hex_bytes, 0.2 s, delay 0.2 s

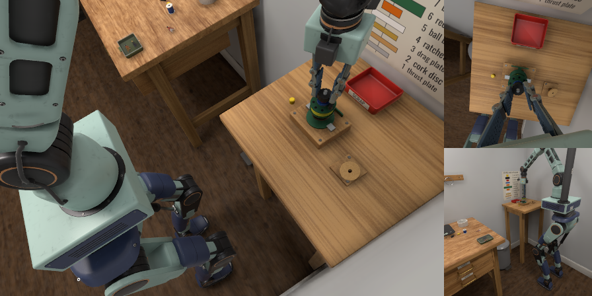R 128 520 391, 0 100 0, 83 0 -56, 28. Base. Camera 1479, -17 87 46, 98 19 0

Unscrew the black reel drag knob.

8008008007FF8082AFE14800800800
